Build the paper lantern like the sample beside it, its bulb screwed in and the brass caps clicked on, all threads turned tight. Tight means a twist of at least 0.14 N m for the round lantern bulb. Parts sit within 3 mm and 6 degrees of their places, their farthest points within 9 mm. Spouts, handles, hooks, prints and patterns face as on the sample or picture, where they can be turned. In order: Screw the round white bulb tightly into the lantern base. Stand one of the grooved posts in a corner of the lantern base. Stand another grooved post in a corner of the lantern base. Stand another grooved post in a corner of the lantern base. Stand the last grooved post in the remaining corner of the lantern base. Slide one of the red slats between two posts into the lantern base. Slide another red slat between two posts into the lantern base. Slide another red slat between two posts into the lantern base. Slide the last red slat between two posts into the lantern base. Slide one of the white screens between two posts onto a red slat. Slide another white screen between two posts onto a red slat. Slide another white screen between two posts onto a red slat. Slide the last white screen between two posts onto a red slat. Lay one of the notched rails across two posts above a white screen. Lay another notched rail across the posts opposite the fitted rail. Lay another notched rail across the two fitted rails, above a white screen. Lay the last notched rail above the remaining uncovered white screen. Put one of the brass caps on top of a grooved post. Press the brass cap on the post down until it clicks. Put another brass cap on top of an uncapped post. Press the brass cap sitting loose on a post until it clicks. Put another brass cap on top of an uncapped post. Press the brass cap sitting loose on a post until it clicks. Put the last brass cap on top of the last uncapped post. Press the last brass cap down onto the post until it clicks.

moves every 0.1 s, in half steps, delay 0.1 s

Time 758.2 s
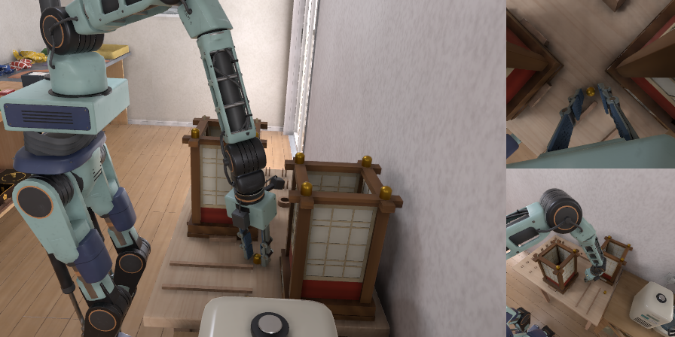C524 R509643443513597520584500445036e467499458

R500500500500500500472
hold
hold
hold
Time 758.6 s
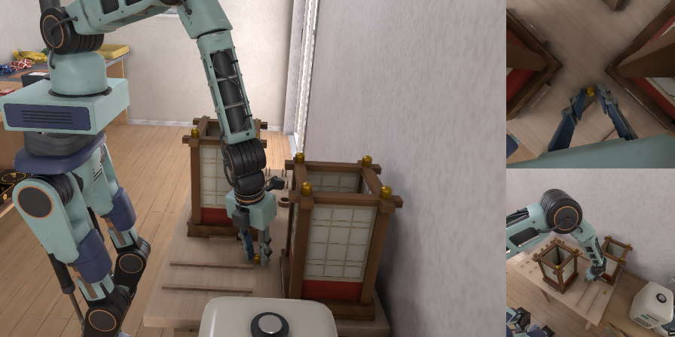C524 R509643443513597520584500445020e467499458

hold
hold
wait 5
R499500503
hold
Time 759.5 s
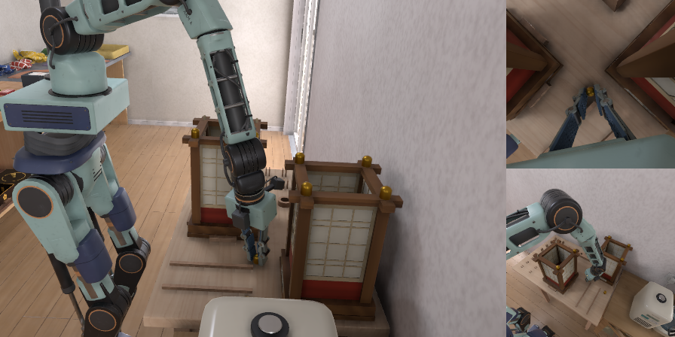C524 R509643443513597520584500445019e467499458

R500500500
hold
R500496500
R500474500
R500444500
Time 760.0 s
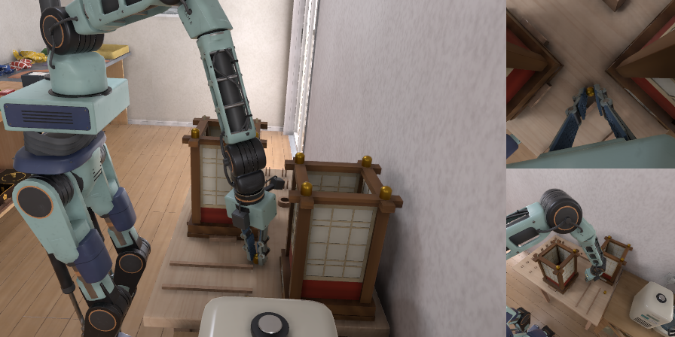C524 R509642444513597520584500445019e466497458

R500410500e482430529
R500386500e474416539
R500374500e467414543
R500374500e464420545
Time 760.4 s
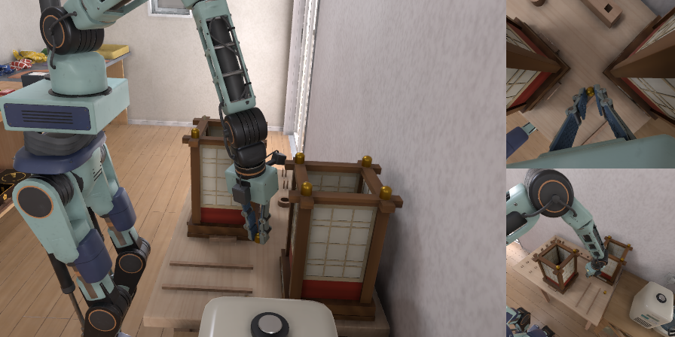C524 R509621444514597520583499445019e461479465

R502374499e460426542
R500376500e459432540
R500376504e456438540
R500376516e451440543
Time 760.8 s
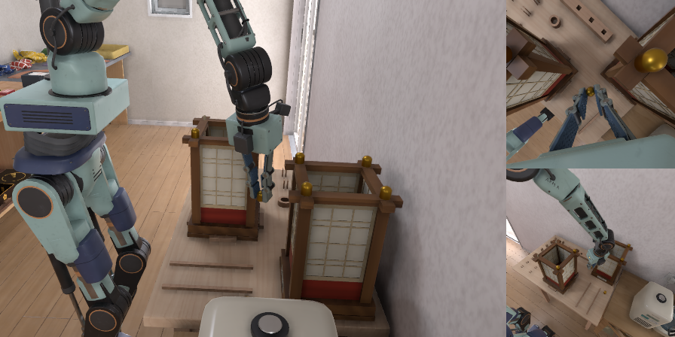C524 R509594444514597520583499445019e451463475

R500386535e449444548
R497394555e447446552
R496416584e446452555
R495442603e451460554
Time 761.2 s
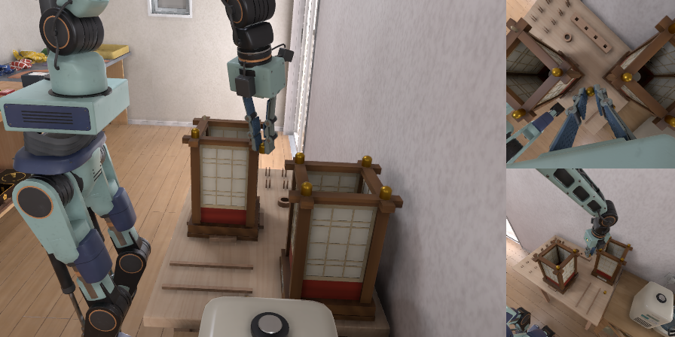C524 R508569453514597520583499445019e439452486

R496470607
R496488604
R495502605
R496506611
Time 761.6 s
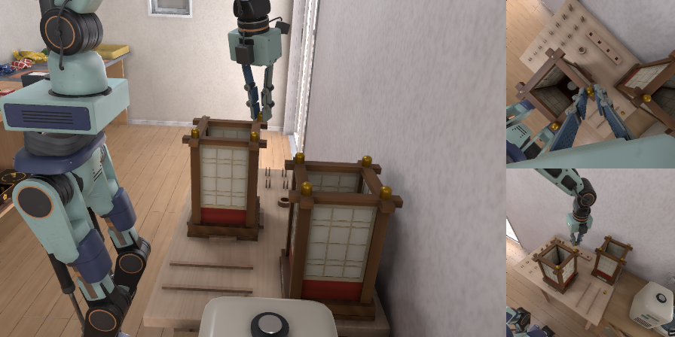C524 R507563477514597520583499445019e431446496

R496512619
R495516614
R495524586
R497528550
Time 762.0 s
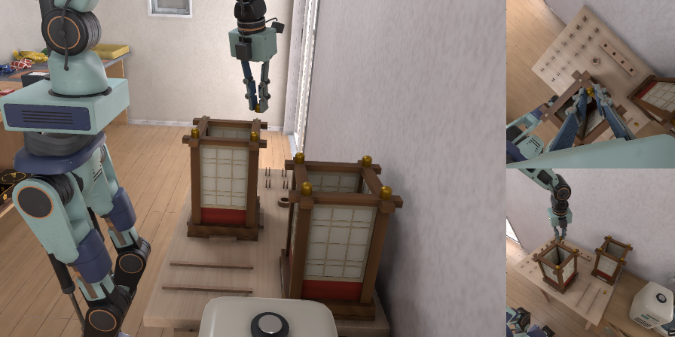C524 R506567502514597520584499445019e429445502

R500520523
hold
hold
hold
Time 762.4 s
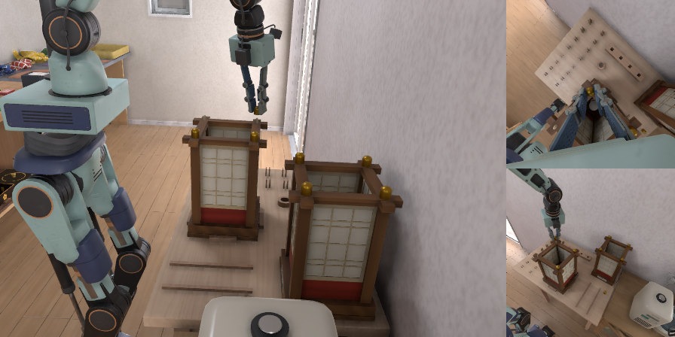C524 R506570506514597520584500445019e430446503

R500508496
R499516494
R500518496
R499514498
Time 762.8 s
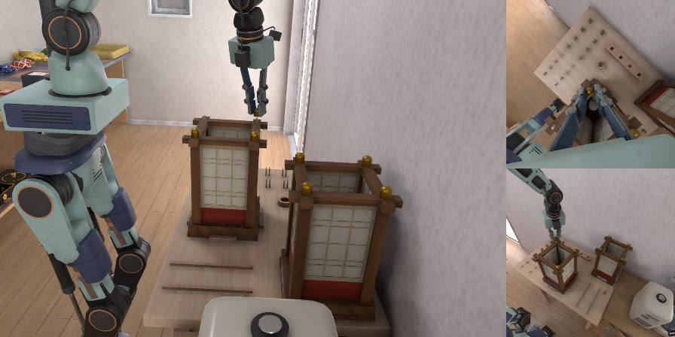C524 R506572506513597520584500445019e432446502

R500514500
R500514500
R500510500
hold
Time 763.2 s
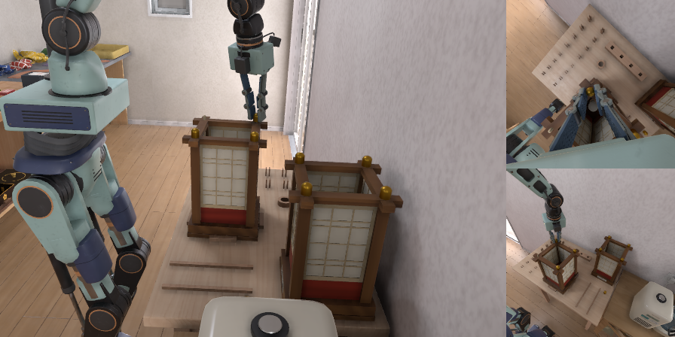C524 R506575506514597520584500445019e434447502

hold
R500502500500500500510
R500502500500500500508
hold
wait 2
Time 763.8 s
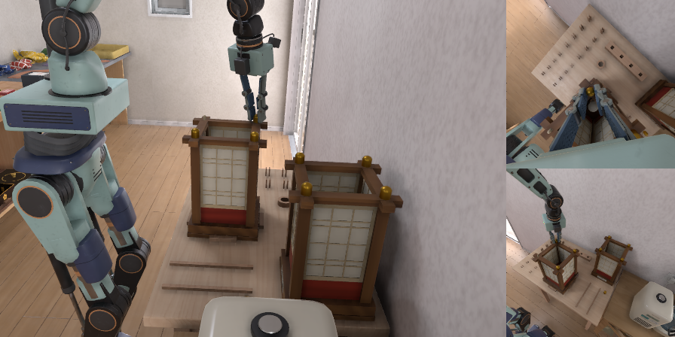C524 R506575506514597520584500445020e434447502

hold
R500494500495500503500
R501486502483500510500
R503478505475498517500
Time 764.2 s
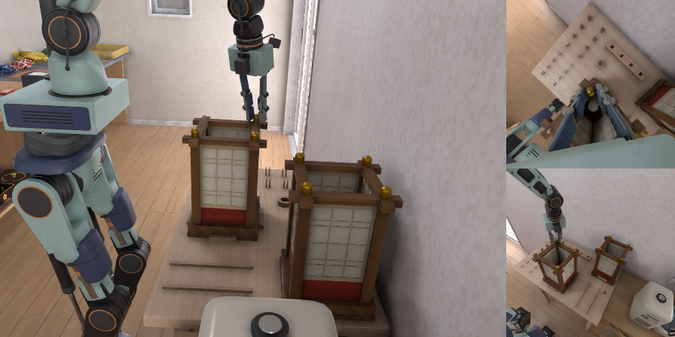C524 R506575505512598517583500445027e434447505

R503476505473500518500
R503482501478500513500
R500492500
hold
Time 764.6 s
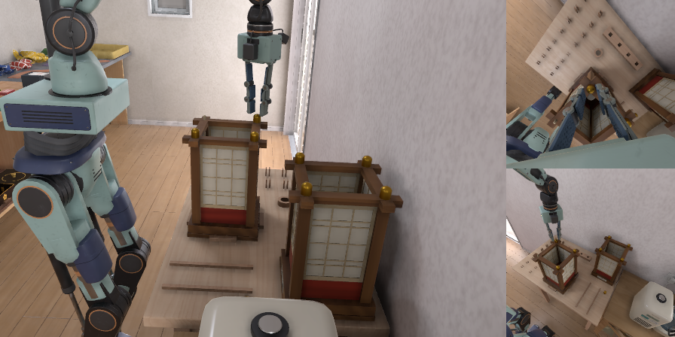C524 R506570506501600500584500446027e435449511

R500500500
R501500502500500500473
hold
R500500500
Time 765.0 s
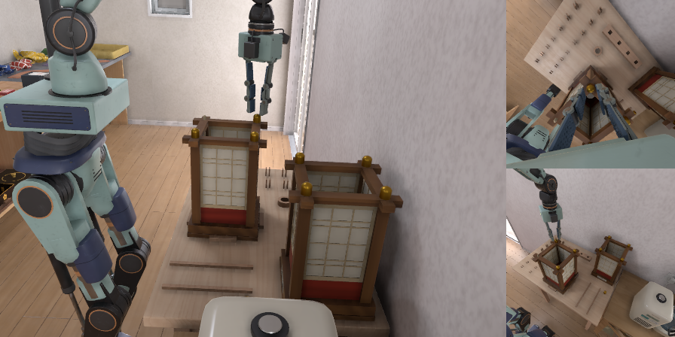C524 R506570506501600500584500446027e435449511

hold
hold
hold
hold
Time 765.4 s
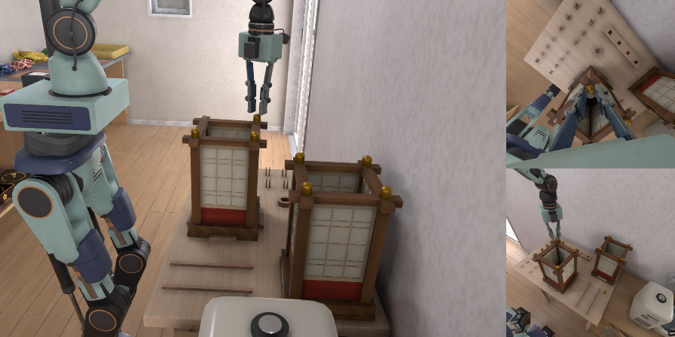C524 R506570506501600500584500446011e435449511

hold
hold
hold
R500504500
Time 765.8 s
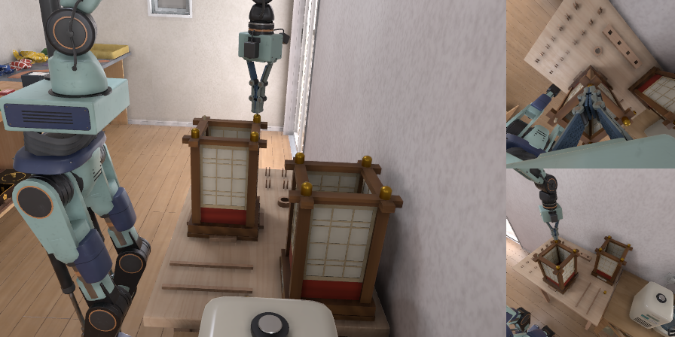C524 R506570506501600500584500446000e435449511

R500510500
R497516499
R497522499
R496532500
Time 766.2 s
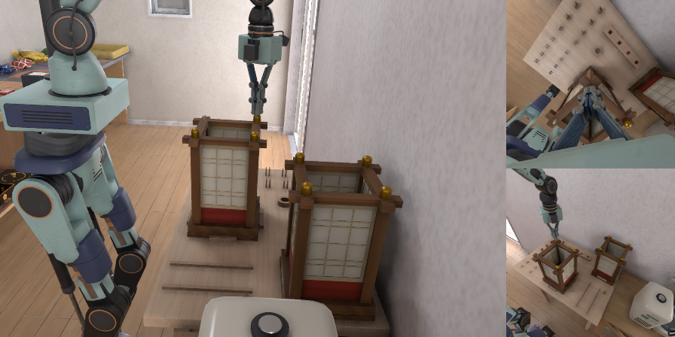C524 R506572506502600500584499446000e436449511

R494542501e519514512
R493548500
hold
hold
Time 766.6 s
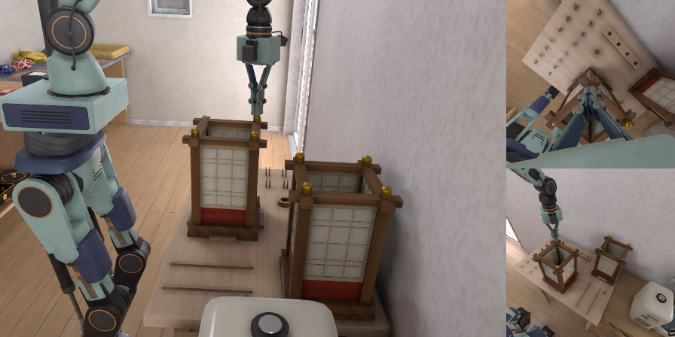C524 R506572506503600501584498445000e436449512

hold
R496530500
R498510501
R501484497
R501454490499500503530
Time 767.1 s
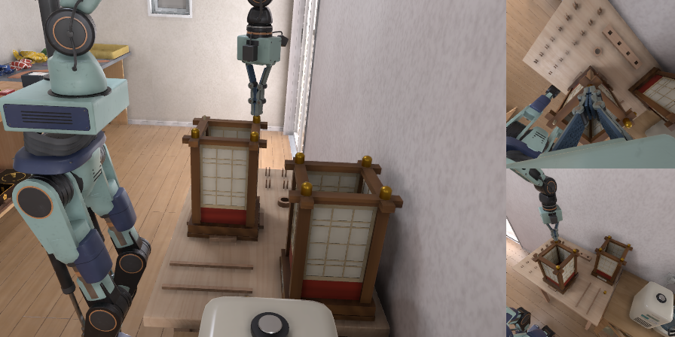C524 R506572506501600500584499445000e436449512

R500430461500498500500
R498434429500494500500
R499464403500492500500
R498494390500492500500
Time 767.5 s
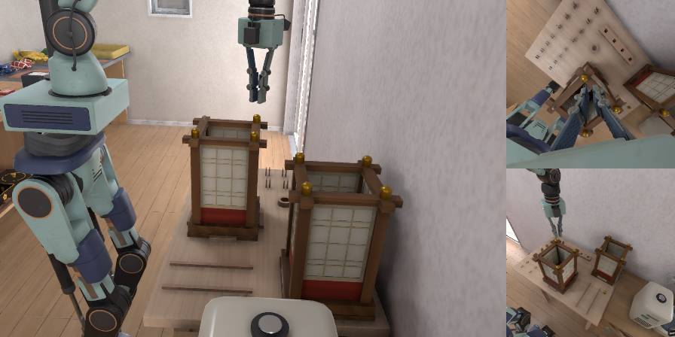C524 R506559495501600500585499448025e430446506

R499518387500492500500
R498530385500492500500
R497534388500492500500
R497536388498492501500
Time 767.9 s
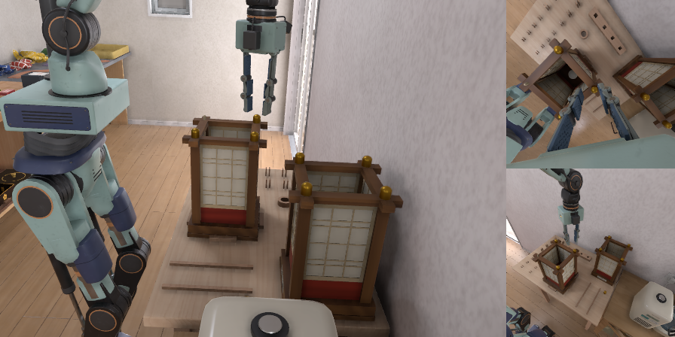C524 R505562473501600501588500453036e434448500

R497536388497490499500e540526462
R498536390499490498500
R498536390499492498500
R497538388497492499500
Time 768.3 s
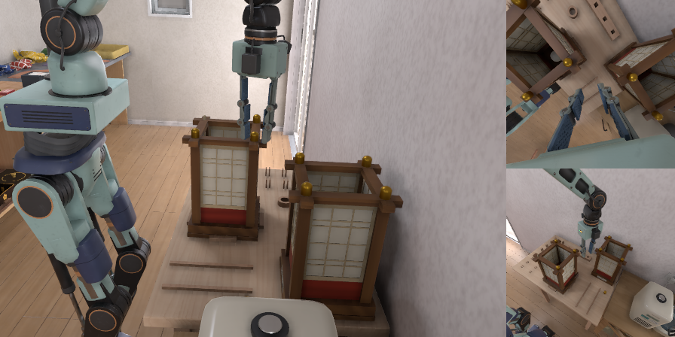C524 R504571446501600501592500460036e445455487

R496546395497492499500
R497554400499494498500
R497570409500494500500
R499582419500494500500
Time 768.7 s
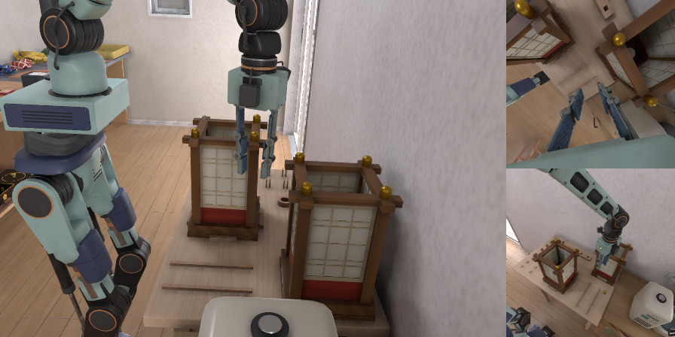C524 R504582422500600501594500465036e452466472

R499596436499494498500
R499604452e532566456
R499610470497498499500
R501614486
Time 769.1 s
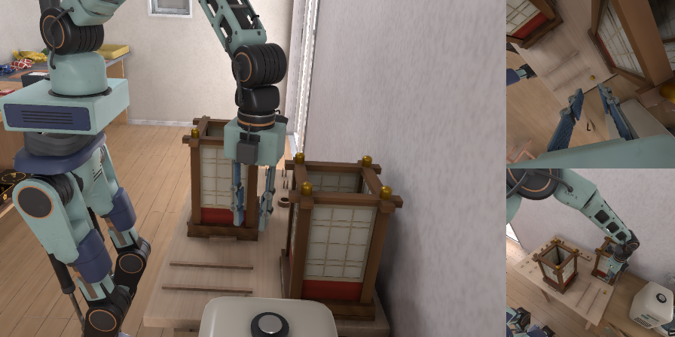C524 R503603409500600501595500468036e460482461

R500616496
R500612500
R500590500
R501562502
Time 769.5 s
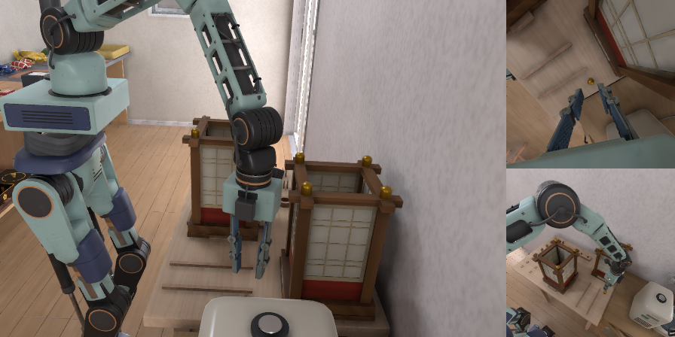C524 R503626408500600501595501469036e464494456

R499532503499500498500
hold
hold
hold
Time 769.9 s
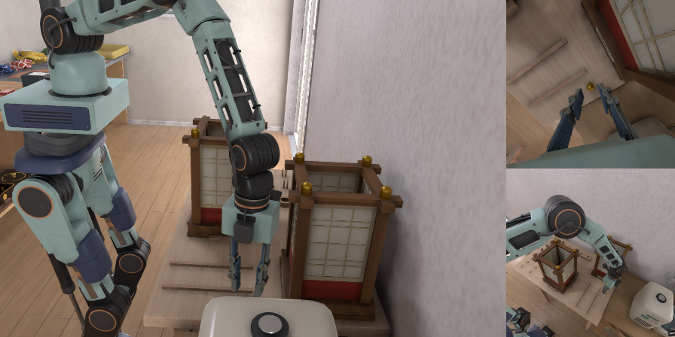C524 R503634408500600500595500469036e465500454

R500518500
R500538500
R500542500
R500534500e510528501
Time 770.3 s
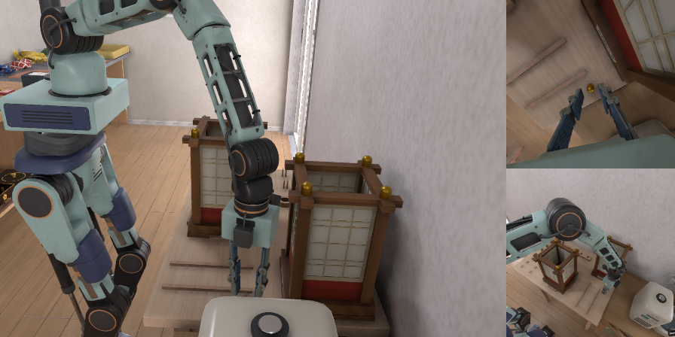C524 R503640408500600500595500469036e466505453

R500518500e506516503
R500506500
hold
R500500500500500500472
